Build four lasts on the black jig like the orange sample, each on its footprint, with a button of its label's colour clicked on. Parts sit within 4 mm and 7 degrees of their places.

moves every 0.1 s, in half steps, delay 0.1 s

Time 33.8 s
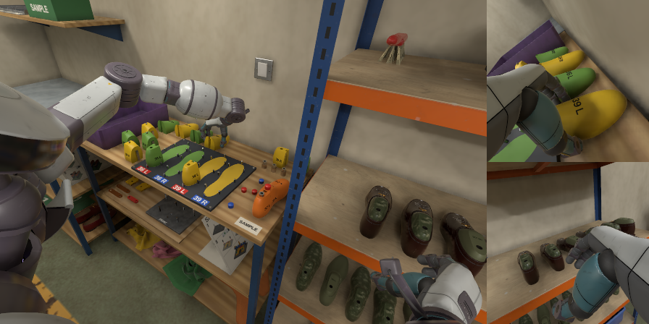C534 R582605317501572570597481518079t521508653i530608655m506608654e528592163 L470654523490599507583512446071t522488653i530397655m506396655e401565456

Lt502468495i500520498m500510498
Lt504450487i500533494m501518496
Lt505446484i500536492m501519496
Lt505445483i499539491m501522495
Li499540491
hold
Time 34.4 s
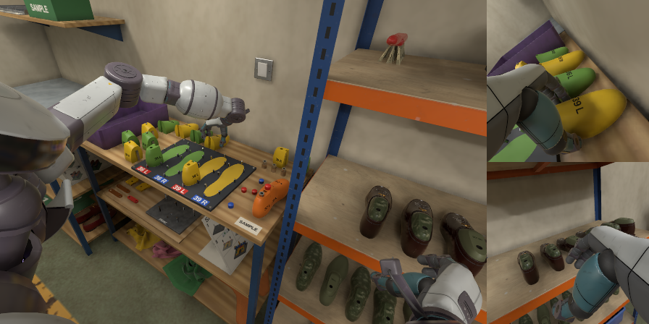C534 R582605317501572570597481518079t521508653i530608655m506608654e528592163 L470654523489599507583513446066t522484653i530398655m506397654e402565456

Lt505445482
hold
L502490499
L500472497
L499448484
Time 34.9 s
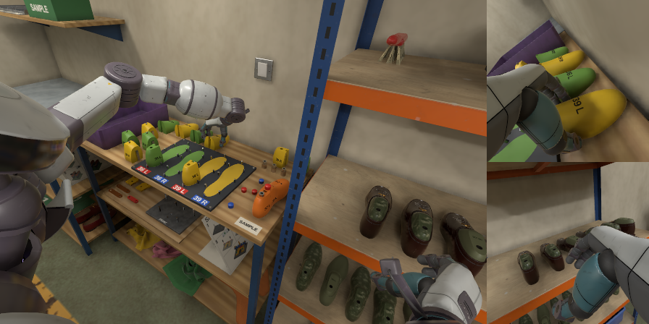C534 R582605317501572570597481518079t521508653i530608655m506608654e528593163 L470653523489599507583512446066t522484654i530398655m506397654e401564456

L498430462e474464498
L499432432
L498454406
L497480387500502500500
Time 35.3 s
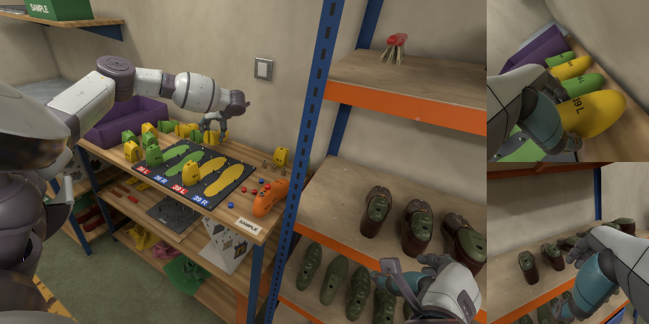C534 R582605317501572570597481518079t521508653i530608655m506608654e528592163 L470641513490599507583512446066t522484654i530398655m506397654e394559456

L498496382e473490499
L497500380e480492499
L497498380498500501500e487494499
L497498387e493500500
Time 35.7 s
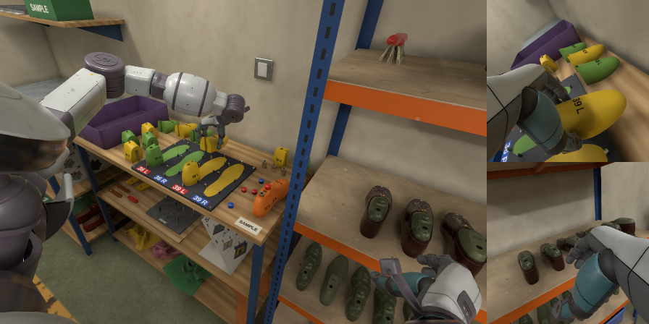C534 R582605317501572570597481518079t521508653i530608655m506608654e528593163 L469640493490599508582513445066t522484654i530398655m506397654e389557456

L497500402e500500500
L500506430498500501500e503502500
L500516458e507500500
L499520481
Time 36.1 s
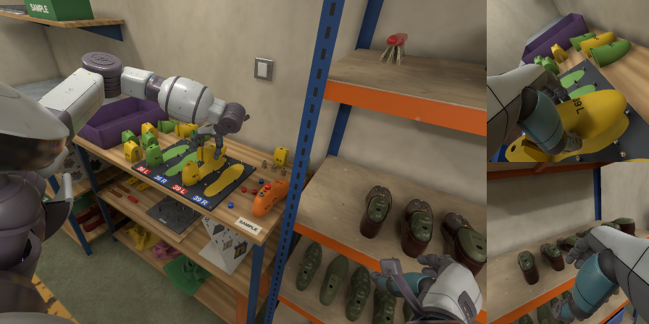C534 R582605317501572570597481518079t521508653i530608655m506608654e528592163 L469640473490599508582513444066t522484654i530398655m506397654e388557456

hold
hold
hold
L500500500
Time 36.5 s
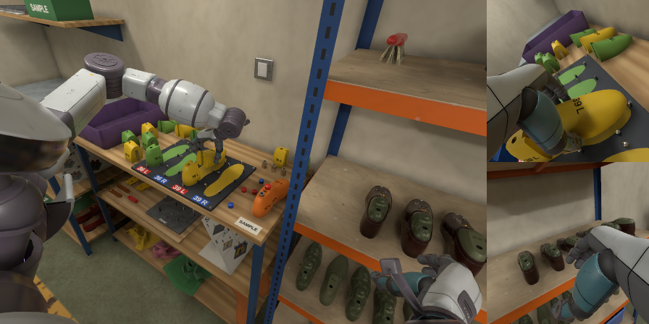C534 R582605317501572570597481518079t521508653i530608655m506608654e528593163 L468643471490599508582513444066t522484654i530398655m506397654e389558456

L500512500502500499500
L500526500502500496500
L500532500
L500526500502500499500
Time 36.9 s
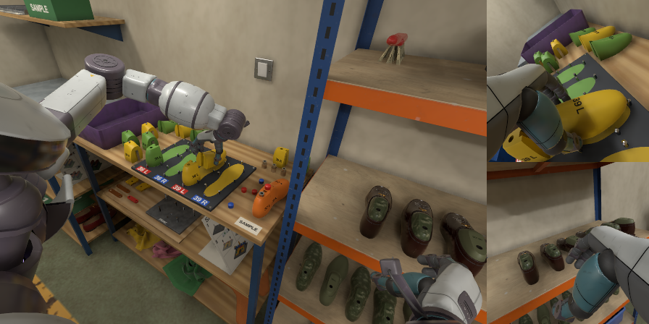C534 R582605317501572570597481518079t521508653i530608655m506608654e528593163 L468646471490599508582512444066t522484654i530398655m506397654e389559456

L500518500
L499514498
hold
L500500500
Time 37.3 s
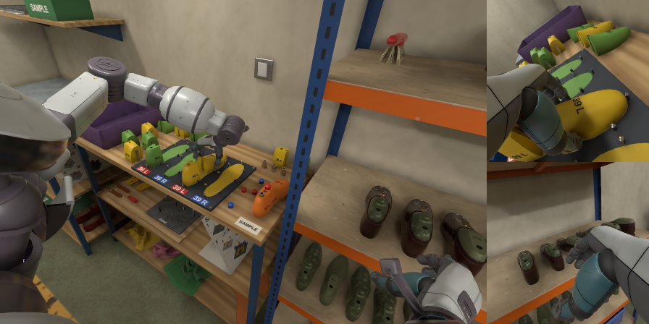C534 R582605317501572569597481518079t521508653i530608655m506608654e528593163 L468651471491599508582513445066t522484654i530398655m506397654e390561456

hold
hold
L500502500t504457489i499530494m500517497
Lt501485498i500510499m500506499
Lt500501500i500499500m501500500
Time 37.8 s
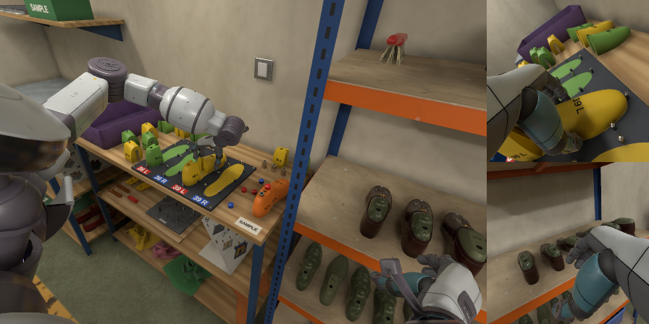C534 R582605317501572570597481518079t521508653i530608655m506608654e528593163 L468651471491599509582512445066t522484654i530398655m506397654e390561456

Lm500499500
Li500499500m500499500
L500498500t500499500m500499500
L500480500t500501500i500497500m500497500
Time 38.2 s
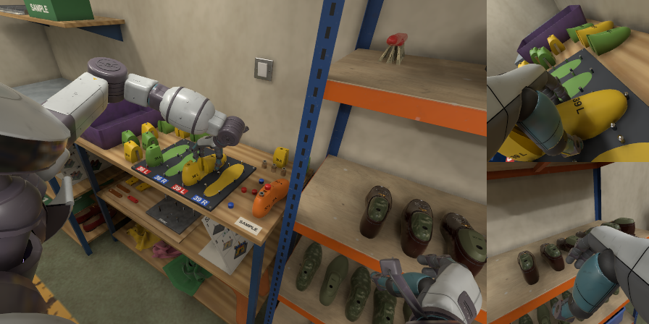C534 R582605317501572570597481518079t521508653i530608655m506608654e528593163 L468651471491599509582513445071t522487653i530396655m506396654e390561456

L503456500t500505499i500493500m500493500e493480497
L517430503500500497500t500509499i500492500m500492500e499470496
L537418508499500496500t500504500i500497500m500496500e515466494
L572432516500500493500t500500501i500501500m500501500e544472493
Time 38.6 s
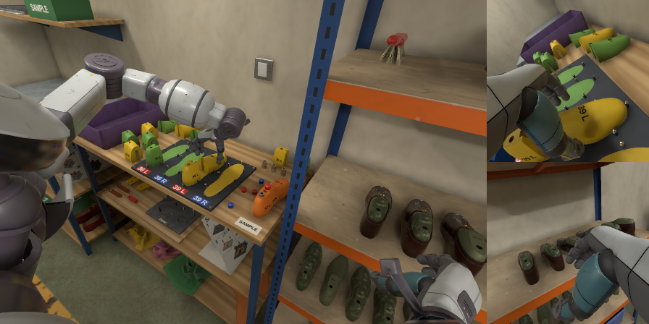C534 R582605317501572570597481518079t521508653i530608655m506608654e528592163 L470641471492599509582511445085t522493653i530389655m506388654e389558456

L600458521500502490500t500496500e572478491
L618482525502502489500i500504500m500505500e588490490
L622494527502500486500t500497500i500505500m500505500e593494486
L622500527502500486500t500495500i500503500m500502500e598500483
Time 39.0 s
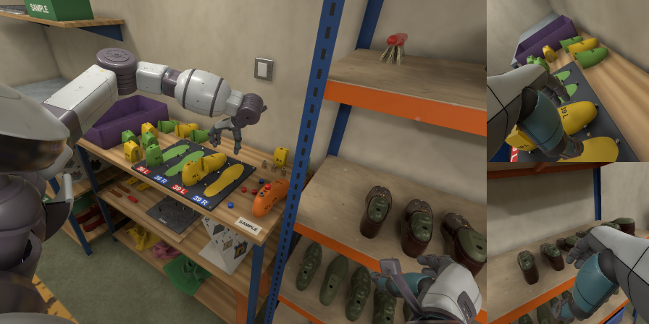C534 R582605317501572569597481518079t521508653i530608655m506608654e528593163 L491633476499600509583506444078t522490653i530392655m506392654e402554454

L620500526502500486500t500482499i499510500m500505500e596504480
L620500526501500484500t500499500i500501500m500501500e594512478
L623500526503500483500i499500500m500502500e589514474
L622504527504500485500i500498500e596512467
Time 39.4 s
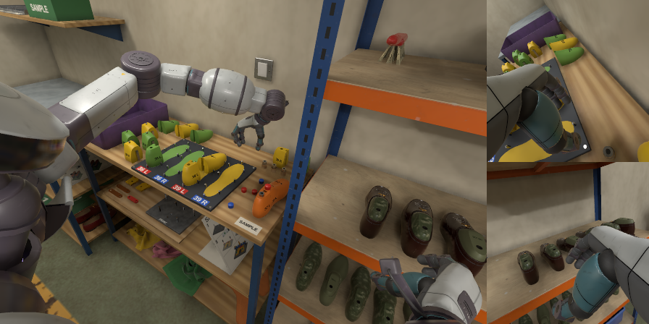C534 R582605317501572569597481518079t521508653i530608655m506608654e528592163 L516633481508599509583498445065t522482653i530398655m506396654e422554450

L620502526504500485500m500501500
L609502524502500486500
L595500521502500486500
L570502517503500490500
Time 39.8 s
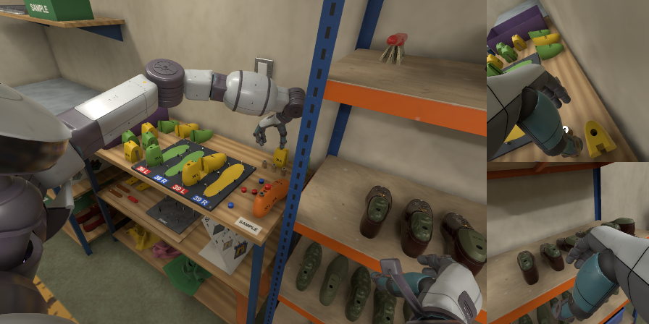C534 R582605317501572569597481518079t521508653i530608655m506608654e528593163 L540633486517598510583491445070t522487653i530397655m506396654e442558442

L547502511503500493500e542504476
L523502506e522502487
Le505498497
L498502501
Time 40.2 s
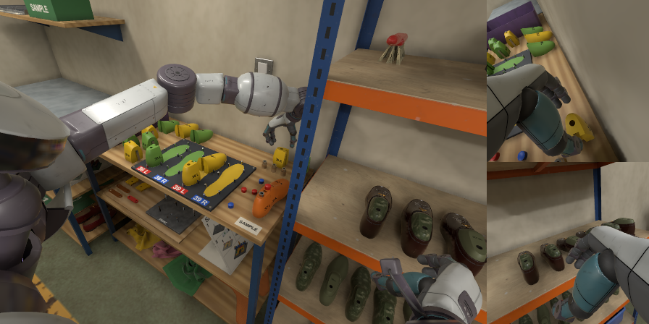C534 R582605317501572570597481518079t521508653i530608655m506608654e528592163 L549633488520597510583489445070t522487653i530397655m506396654e451560437

hold
hold
hold
L500518500
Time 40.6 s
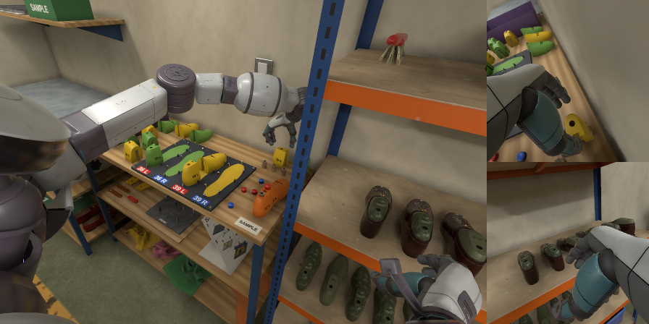C534 R582605317501572570597481518079t521508653i530608655m506608654e528593163 L549633488520597511583489445070t522487653i530397655m506396654e451560437

L500536500
L500560503
L501572502t500499500i500502500m500502500
L501572502499498498500t500494500i500504500
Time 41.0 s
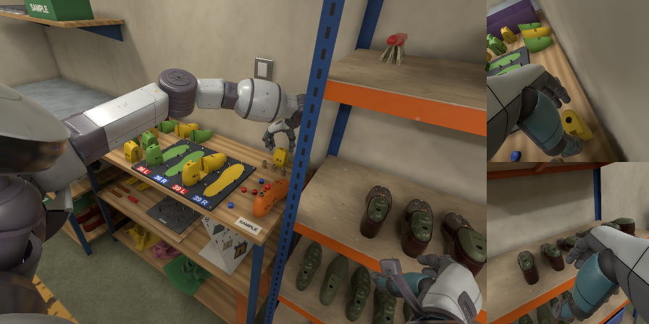C534 R582605317501572570597481518079t521508653i530608655m506608654e528593163 L549644488520597511583489445070t522487653i530397655m506397654e452566438

L500556500t500498500i500501500m500501500e506524498
L500534500t500496500i500503500m500502500
L499520498t500501500i500499500m500501500
hold
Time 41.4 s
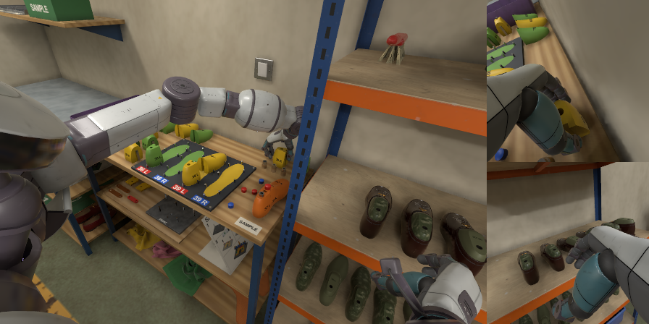C534 R582605317501572570597481518079t521508653i530608655m506608654e528592163 L549652488521597510583488446064t522483653i530400655m506399655e453570437

Li500499500
hold
Lt500498500i500502500m500502500
Lt500495500i500505500m500505500
Lm500505500
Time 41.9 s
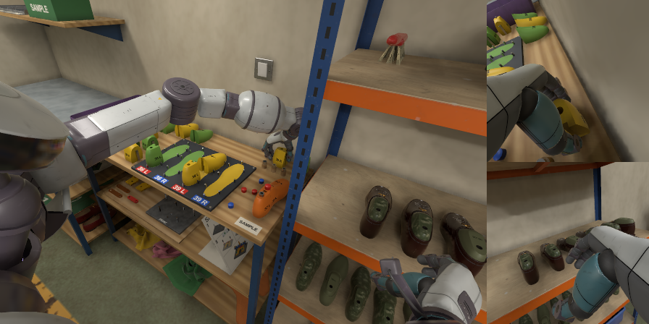C534 R582605317501572570597481518079t521508653i530608655m506608654e528592163 L549653488521597510583488445063t522484653i530400655m506400655e453570437

Lt500496500i500505500m500505500
Lt500501500i500505500m499500500
Lt499500500i500501500m500501500
Lt501479497i500512498m500507498
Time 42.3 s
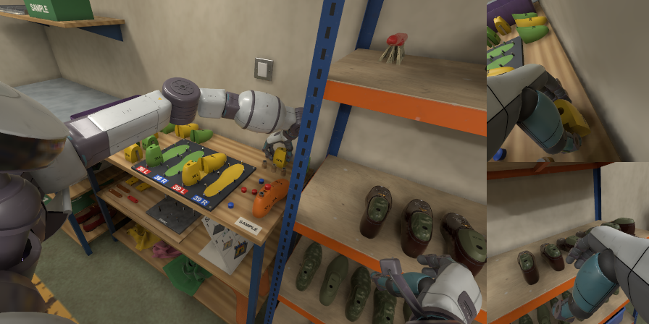C534 R582605317501572570597481518079t521508653i530608655m506608654e528592163 L549653488521597510583488445057t522482653i530405655m506404655e453570437

Lt503458489i500524494m501514496
Lt506446481i500535490m501519495
Lt505449481m501519494
Lt506448481i499537489m500522494
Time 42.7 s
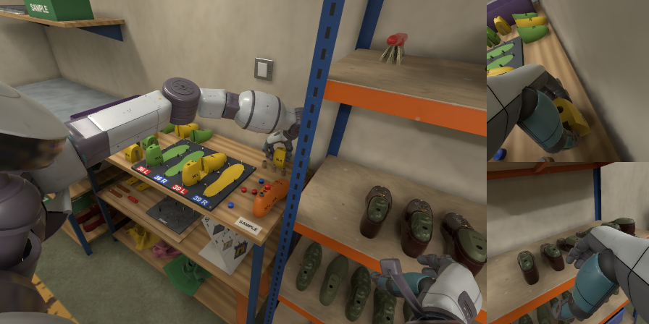C534 R582605317501572570597481518079t521508653i530608655m506608654e528592163 L549653488521597510583488445050t522476653i531406655m506405654e453570437

hold
hold
L500478500
L499456498500504500500
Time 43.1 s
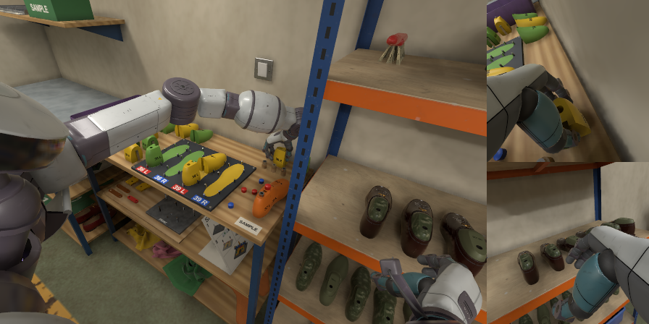C534 R582605317501572570597481518079t521508653i530608655m506608654e528592163 L549652488521597510583488445048t522475653i533407655m504407654e453570437

L491438494502518499500
L478440486500536500500e431450534
L467456481500552500500t506449480i496537488m502518494e411450543
L462478478500560500500t507446478i496541486m503522493e403464543
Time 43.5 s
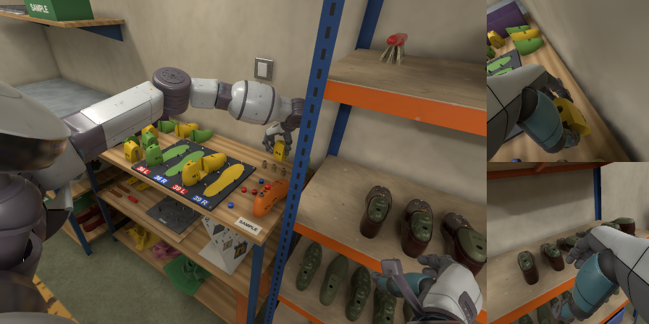C534 R582605317501572570597481518079t521508653i530608655m506608654e528592163 L546641486522597507573488432047t522475653i533406655m504408654e446564441

L464496476500564500500e399480541
L467500477500564500500e400486535
L467498477500564500500e402494532
L464498476499564498500e403500529
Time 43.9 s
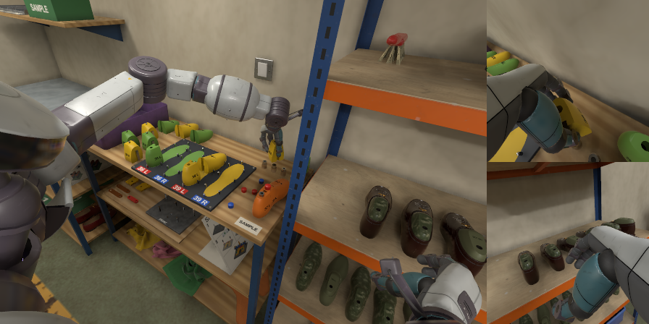C534 R582606317501572570597481518079t521508653i530608655m506608654e528592163 L539640481523597498536489407047t522475653i533406655m504409654e426558449

L464494476499564498500e404496523
L464498476499562498500
L467500477499562498500
L468500479499564498500
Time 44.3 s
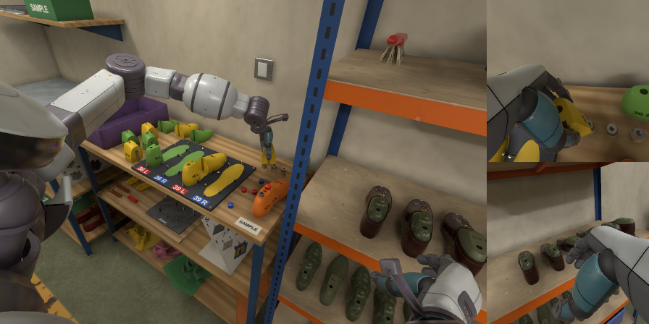C534 R582605317501572570597481518079t521508653i530608655m506608654e528592163 L532640475519597488492489401047t522475653i533406655m504409654e408557454

L468498479499564498500e421510509
L467498477499564498500e426508506
L468496476499564498500e436508503
L467498477500564500500
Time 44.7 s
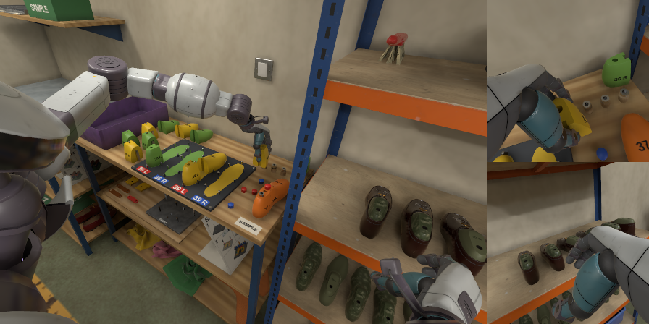C534 R582605317501572570597481518079t521508653i530608655m506608654e528592163 L525640470512597481450489414047t522475653i533406655m504409654e392560456

L468496476499564498500
L467498477499562498500
L468500479499562498500e466512500
L470500477498564501500
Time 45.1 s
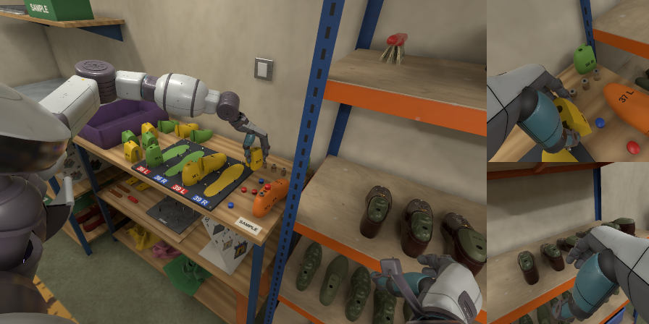C534 R582605317501572570597481518079t521508653i530608655m506608654e528593163 L518640465503598478417490445047t522475653i533406655m504409654e381563456

L470498475498564501500
L469500473497564500500
L468498476497564500500
L468500476498564501500
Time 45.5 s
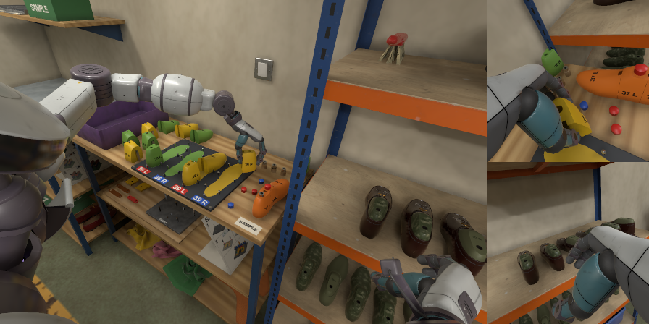C534 R582605317501572570597481518079t521508653i530608655m506608654e528592163 L511640459493597479401490487047t522475653i533406655m504409654e377566456

L469500473498564501500e511510502
L469500473498564501500t508446479i496542486e516506501
L469498473498564501500e518508502
L468498471498564501500e521512502
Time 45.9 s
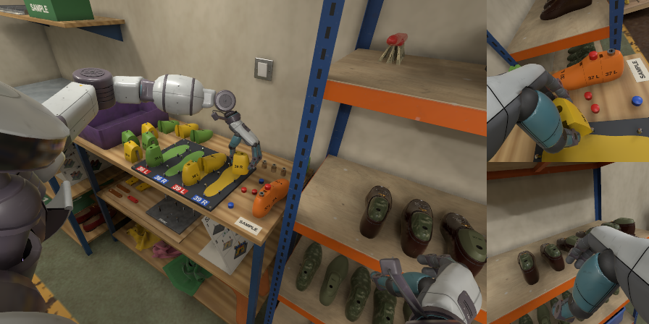C534 R582605317501572570597481518079t521508653i530608655m506608654e528592163 L504640454484598485406490531047t523475653i530406655m504409654e378569457

L468500471498564501500e526506502
L468498471498564501500
L469498470498564504500
L467504470498564504500
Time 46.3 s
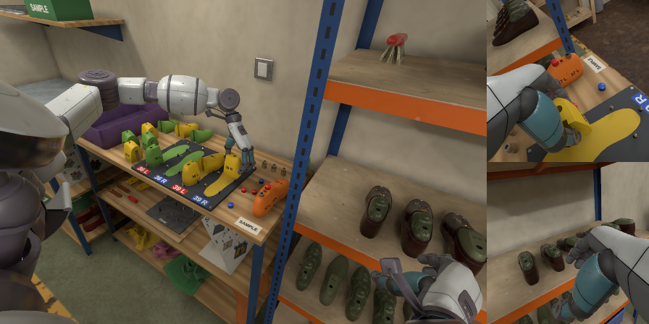C534 R582605317501572570597481518079t521508653i530608655m506608654e528592163 L496640448480598493428490569047t524475653i529406655m503409654e381570457

L469498470500564503500t505446479e530500501
L468500471500564503500e532494500
L465498471500564503500e532494500
Re500502500 L467496470500564503500e526496499
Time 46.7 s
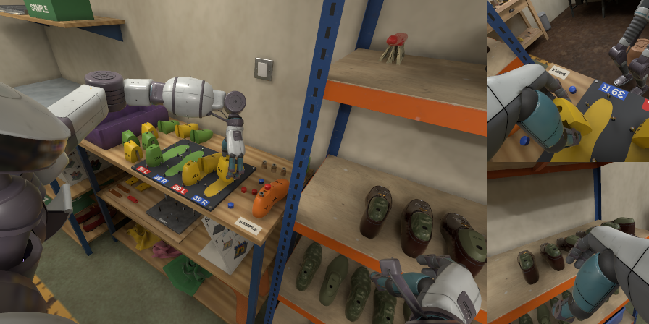C534 R582605317501572570597481518079t521508653i530608655m506608654e528593163 L489640443478598503466490593047t524475653i529406655m503409654e386571457

L464502469500564503500t504446479m505522493e524500500
L465500471500564503500e522496500
L466496472500564503500
L465498471501562504500
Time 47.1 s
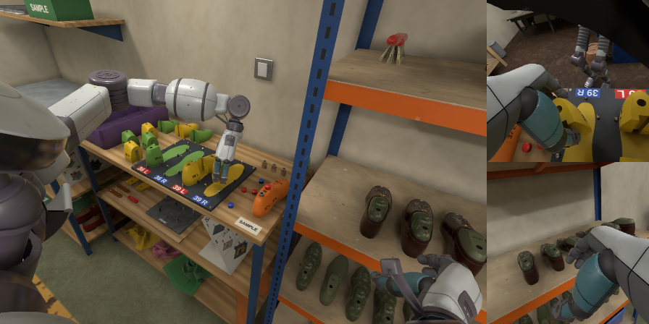C534 R582605317501572570597481518079t521508653i530608655m506608654e528593163 L482640437482598512510490599047t523475653i529406655m503409655e389570457

L466502472501560504500
L470504475500554503500e512496499
L479512480500540503500
L486516488500526503500t503446478
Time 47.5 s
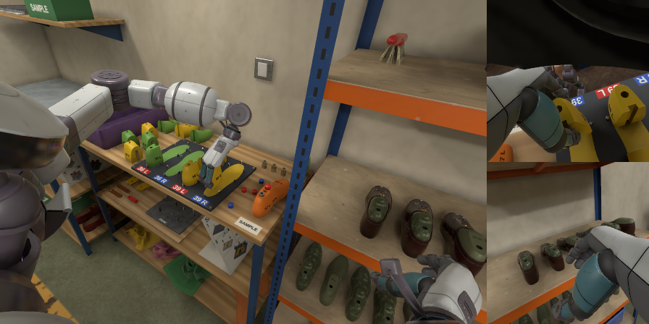C534 R582605317501572570597481518079t521508653i530608655m506608654e528592163 L476641432487597518548490587047t523475653i529406655m503409655e391570457

L494516495
hold
hold
L500498500500500500500
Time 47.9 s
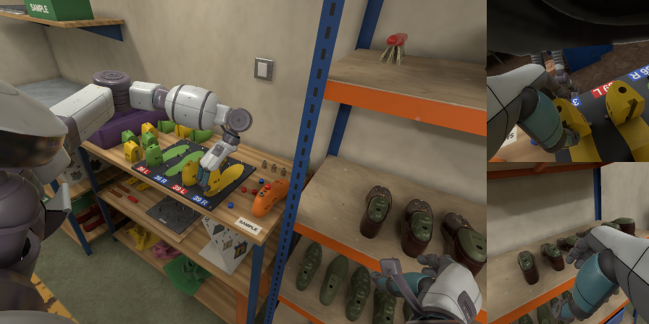C534 R582605317501572570597481518079t521508653i530608655m506608654e528592163 L475643432488597519555490583047t521475653i529406655m503409655e393571457

hold
L498502501496500498500
L498506501494500495500
L497512502494500495500
L498516501495502496500
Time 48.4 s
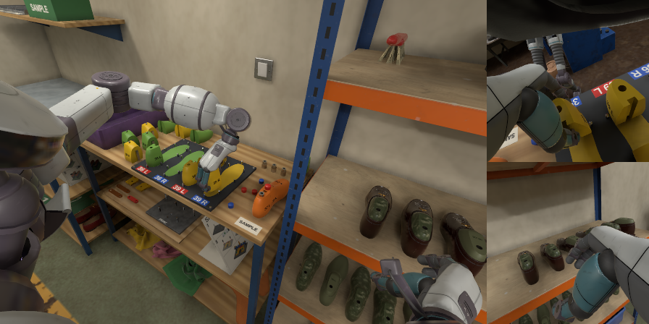C534 R582605317501572570597481518079t521508653i530608655m506608654e528592163 L475644432490598517555491583047t521475653i529406655m503409655e391572457

L500518500
L502518499
L502516499
L500512500
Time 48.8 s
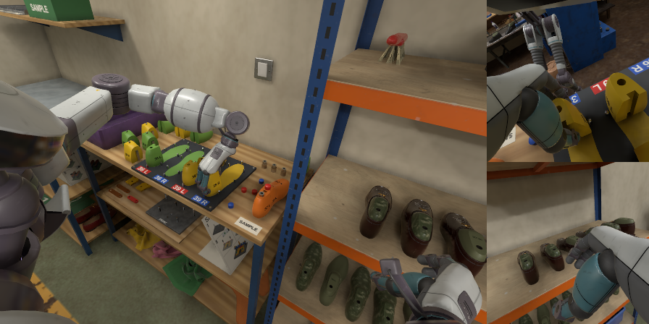C534 R582605317501572570597481518079t521508653i530608655m506608654e528592163 L475648432491598515555493583047t521475653i529406655m503409655e391573457

hold
hold
hold
L499502498t502458487i499533491m503518494
Lt500485497i499511498m502506498
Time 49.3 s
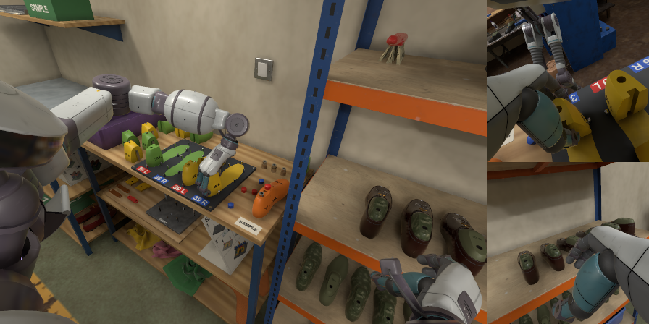C534 R582605317501572570597481518079t521508653i530608655m506608654e528592163 L474649432491598515555492583047t521475653i529406655m503409655e391574457

Lt500501500i499500500m501500500
Li499499500m500499500
hold
L500496500t500499500i499500500m500499500
